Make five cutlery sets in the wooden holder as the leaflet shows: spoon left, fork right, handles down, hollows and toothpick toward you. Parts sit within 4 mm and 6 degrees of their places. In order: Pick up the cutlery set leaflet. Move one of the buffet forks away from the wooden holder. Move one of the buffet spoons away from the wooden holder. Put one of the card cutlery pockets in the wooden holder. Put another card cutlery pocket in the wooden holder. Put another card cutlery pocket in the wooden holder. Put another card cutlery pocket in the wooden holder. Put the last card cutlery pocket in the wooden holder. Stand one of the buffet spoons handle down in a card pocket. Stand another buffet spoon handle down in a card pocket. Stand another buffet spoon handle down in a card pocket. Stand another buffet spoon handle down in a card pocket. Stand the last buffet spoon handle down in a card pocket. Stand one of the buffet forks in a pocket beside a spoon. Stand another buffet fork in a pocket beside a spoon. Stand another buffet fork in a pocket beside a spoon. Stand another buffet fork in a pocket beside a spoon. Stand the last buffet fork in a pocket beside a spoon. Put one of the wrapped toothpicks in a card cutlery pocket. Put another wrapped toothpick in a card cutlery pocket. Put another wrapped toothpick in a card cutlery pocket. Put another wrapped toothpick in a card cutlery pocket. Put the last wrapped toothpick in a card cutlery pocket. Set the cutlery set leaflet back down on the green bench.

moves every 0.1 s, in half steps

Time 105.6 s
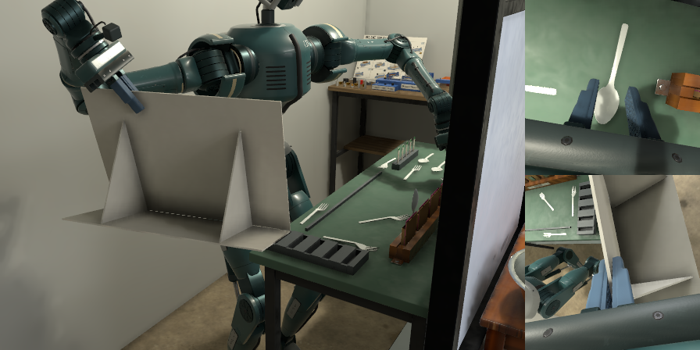C520 R441559508559581503469526409003e398562565 L656642646531592477442500419033e616557721

hold
hold
L504514496500502500488
L508530492502504500500
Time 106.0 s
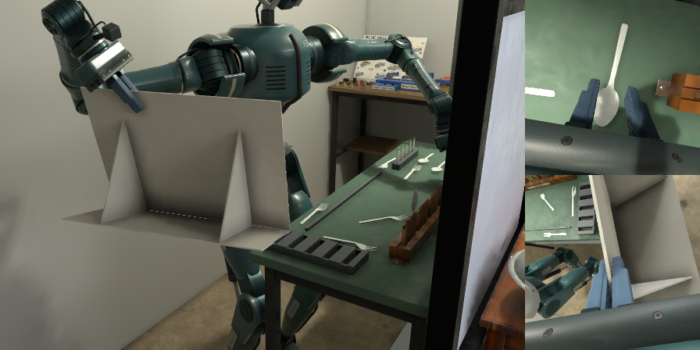C520 R440559508559581503469526409003e398562565 L657644646531592477441500419027e616557720

L510536493502504500500e518498473
L508534492500504500495
L508528492
L506524496
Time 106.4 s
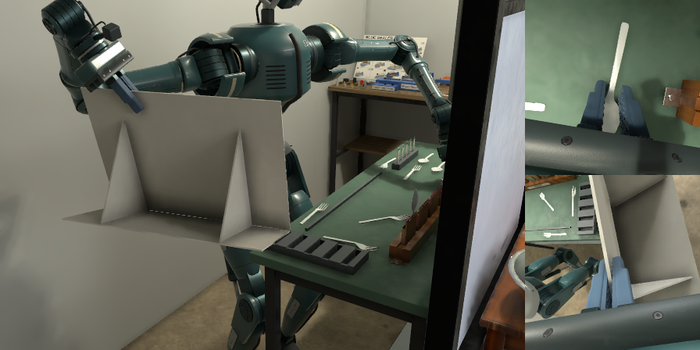C520 R440559508559581503469526409003e398562565 L659651644530593477439500421017e620558714

L504512498
hold
hold
L500500500500500500483
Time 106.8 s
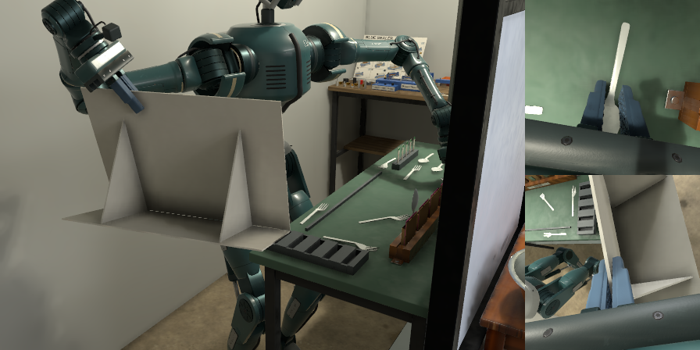C520 R440559508559581503469526409003e398562565 L659652644530592477439500420016e620558713

hold
hold
hold
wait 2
L500482498502502498500
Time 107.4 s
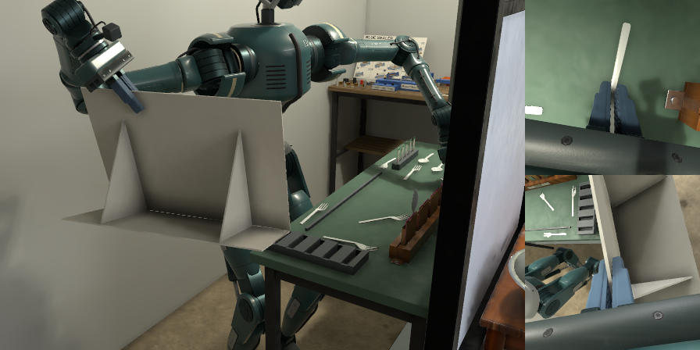C520 R441559508558581503469526409003e398562565 L659652644530592477439500420007e620558713

L500466496506508496500
L498468492512516493500
L499478486517522487500
L499480480519526485500
